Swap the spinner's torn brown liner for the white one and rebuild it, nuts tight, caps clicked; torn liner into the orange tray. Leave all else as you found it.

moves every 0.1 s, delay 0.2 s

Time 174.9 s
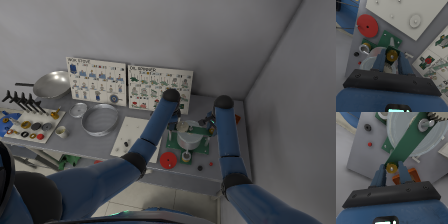C554 R559692356500600500435500576036e558643277 L506692366500600500474500596036e471642295

R500500500500445500500 L500500500500446500500
R500500500500445500500 L500500500500445500500
R500499500500446500500 L500500500500445500500
R500499500500446500500 L500499500500446500500
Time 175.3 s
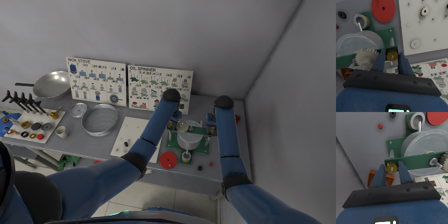C554 R559693356500600500400500503036e558644277 L506692366500600501410500544036e471642294

R500500500500445500500 L499499500500446500500
R500500499500445499500 L500500500500445500500
R500499499500445499500 L500500499500445500500
R499500500500445500500 L500499499501446500500
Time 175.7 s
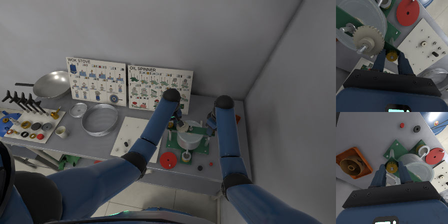C554 R559693356499600500432500427036e558643277 L506692366500600500407500462036e471642295

R500500500500446500500 L500499500501446500500
R500500500500446500500 L500500500500445500500
R500500500500445500500 L500500500500445500500
R500499500500445500500 L500500500500446500500
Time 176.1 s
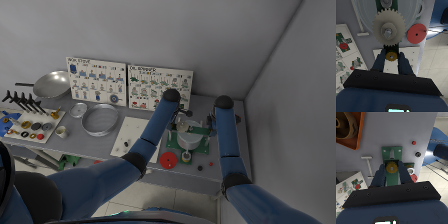C554 R559693356500600500509500400036e558644277 L506692366500600501467500406036e471642294

R500499500500446500500 L500500500500446500500
R500499500500454500500 L500499500501454500500
R500500499500475500500 L500499500501475500500
hold
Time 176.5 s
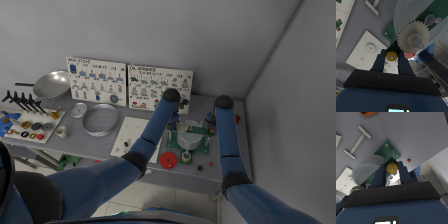C554 R559692356500600500581500441036e558643277 L506692366500600500548500412036e471642295

hold
hold
R500500500500500500464 L500500499500500500464
hold
hold
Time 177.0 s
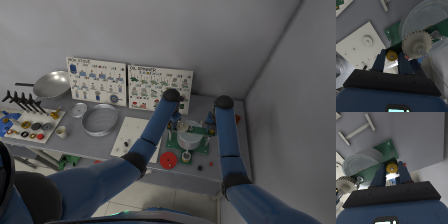C554 R559693356500600500592500460036e558644277 L506692366500600501566500425036e471642295

hold
hold
R499499500
R499499500500509500500 L500500499500509500500
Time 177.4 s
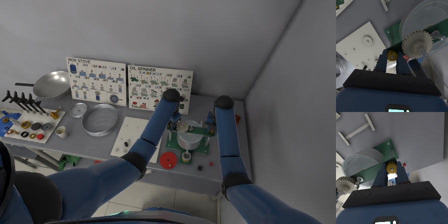C554 R560693356500600500592500460027e558643277 L506692366500600501566501425027e471642294

R499499500500531500500 L500500499499531500500
R499500500501548500500 L500500499499548500500
R499500500500554500500 L500500499500554500500
R499500500500555500500 L501500499499555500500
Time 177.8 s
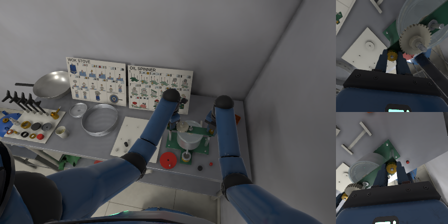C554 R559693356500600500574500433027e558643277 L505692366500600501540501408027e471642294

R500500500501555500500 L501500499499555500500
R500500500500555500500 L501500499499555500500
R499500500500555500500 L500500499499555500500
R499500500501555500500 L500500499499555500500
